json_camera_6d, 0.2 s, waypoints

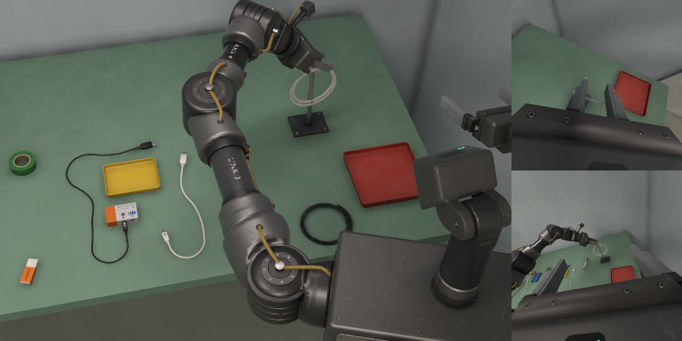R 381 -124 1475, -39 -51 77, 92 -17 35, 110. L 151 -245 1915, 64 22 74, 43 69 -58, 30. Camera 2336, 1 -65 -76
{"right": {"position": [0.381, -0.124, 1.475], "rotation": [0.052, -0.846, -0.530, 0.920, -0.165, 0.354], "gripper": 0.110}, "left": {"position": [0.151, -0.245, 1.915], "rotation": [0.634, -0.690, -0.349, 0.432, 0.691, -0.580], "gripper": 0.030}}

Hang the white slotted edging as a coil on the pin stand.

{"right": {"position": [0.380, -0.123, 1.474], "rotation": [0.051, -0.846, -0.531, 0.921, -0.166, 0.354], "gripper": 0.110}, "left": {"position": [0.150, -0.242, 1.873], "rotation": [0.626, -0.711, -0.321, 0.474, 0.673, -0.568], "gripper": 0.030}}
